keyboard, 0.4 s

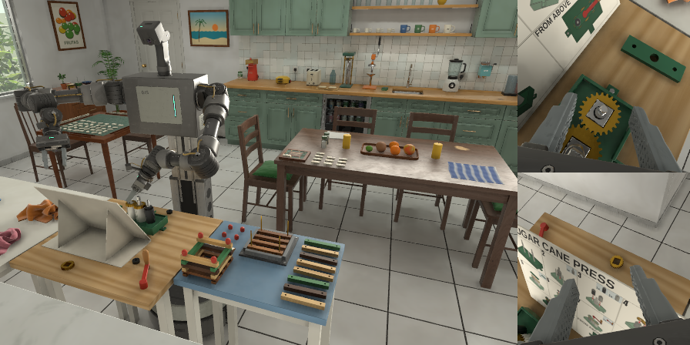R -801 515 1265, 26 70 -66, -93 1 -36, 53. L -589 736 1417, -62 79 -2, -3 0 100, 54. Base. Camera 880, 0 40 92, 100 1 0

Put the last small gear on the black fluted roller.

L> d15 r63 w10
